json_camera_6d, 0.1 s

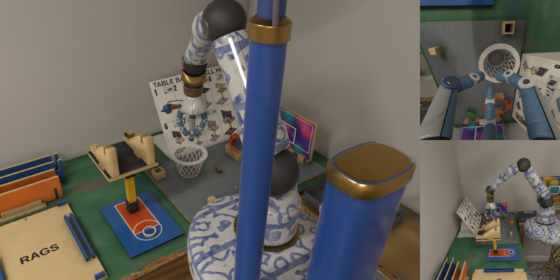R -61 -21 1291, -6 83 56, -4 -56 82, 22, tips 0 -19 147, 17 9 146, -16 9 146. Base. Camera 1657, 1 -85 -53
{"arm": {"position": [-0.061, -0.021, 1.291], "rotation": [-0.997, -0.029, -0.068, -0.040, -0.564, 0.825], "gripper": 0.022, "thumb": [0.000, -0.019, 0.147], "index": [0.017, 0.009, 0.146], "middle": [-0.016, 0.009, 0.146]}, "base": [0.000, 0.000, 0.000]}

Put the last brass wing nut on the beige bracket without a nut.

{"arm": {"position": [-0.007, -0.001, 1.315], "rotation": [-0.974, -0.177, 0.139, 0.214, -0.545, 0.810], "gripper": 0.023, "thumb": [0.000, -0.020, 0.147], "index": [0.017, 0.009, 0.146], "middle": [-0.017, 0.010, 0.146]}, "base": [0.000, 0.000, 0.000]}
